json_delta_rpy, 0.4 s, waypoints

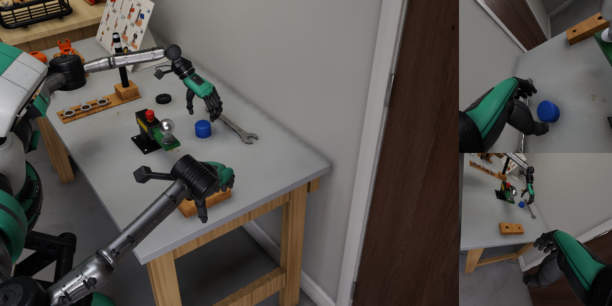R 540 -149 250, 4 13 -99, 34 93 14, 66, tips 15 6 125, 21 88 126, 4 88 126, -12 88 121, -27 87 109. L 594 457 81, 0 -1 -100, -74 67 -1, 73, tips 15 -3 124, 21 -91 125, 4 -91 125, -13 -92 122, -28 -94 107. Base. Camera 483 -895 946, 11 79 -61, 98 -18 -4

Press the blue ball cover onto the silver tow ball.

{"right": {"position": {"x": 0.1, "y": -0.2, "z": 0.0}, "thumb": {"thumb_x": 0.6, "thumb_y": -0.5, "thumb_z": -0.1}, "index": {"index_x": -0.3, "index_y": 0.5, "index_z": -0.1}, "middle": {"middle_x": 0.0, "middle_y": 0.5, "middle_z": 0.0}, "ring": {"ring_x": 0.0, "ring_y": -0.1, "ring_z": 0.0}, "little": {"little_x": 0.0, "little_y": 0.5, "little_z": 0.0}}, "left": {"position": {"x": -2.5, "y": -1.3, "z": -18.2}, "rotation": {"roll": -0.1, "pitch": 0.1, "yaw": 0.1}, "grip": 0.77, "thumb": {"thumb_x": 0.2, "thumb_y": 0.3, "thumb_z": 0.0}, "index": {"index_x": 0.0, "index_y": -0.1, "index_z": 0.0}, "middle": {"middle_x": 0.0, "middle_y": -0.1, "middle_z": 0.0}, "ring": {"ring_x": 0.0, "ring_y": 0.2, "ring_z": 0.0}, "little": {"little_x": 0.0, "little_y": -0.1, "little_z": 0.0}}, "base": {"forward": -0.1, "left": -0.1, "turn_left": 0.0}}
